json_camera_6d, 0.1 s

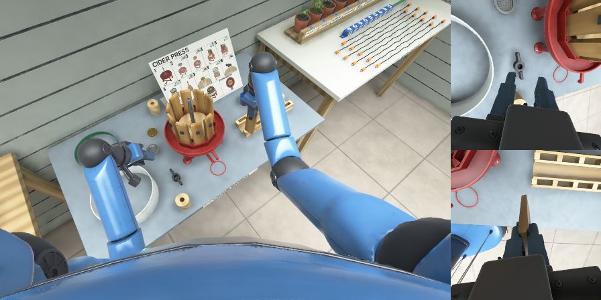R 105 -144 830, -1 44 90, 62 -70 35, 11. L -275 31 759, 20 10 97, 89 -43 -14, 30. Base. Camera 909, 0 -48 -88
{"right": {"position": [0.105, -0.144, 0.830], "rotation": [-0.784, -0.561, 0.266, 0.621, -0.702, 0.348], "gripper": 0.011}, "left": {"position": [-0.275, 0.031, 0.759], "rotation": [-0.405, -0.897, 0.177, 0.891, -0.431, -0.142], "gripper": 0.030}, "base": [0.000, 0.000, 0.000]}

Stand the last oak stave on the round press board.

{"right": {"position": [0.098, -0.147, 0.827], "rotation": [-0.876, -0.439, 0.202, 0.483, -0.788, 0.381], "gripper": 0.000}, "left": {"position": [-0.275, 0.031, 0.759], "rotation": [-0.405, -0.897, 0.176, 0.891, -0.431, -0.142], "gripper": 0.030}, "base": [0.000, 0.000, 0.000]}
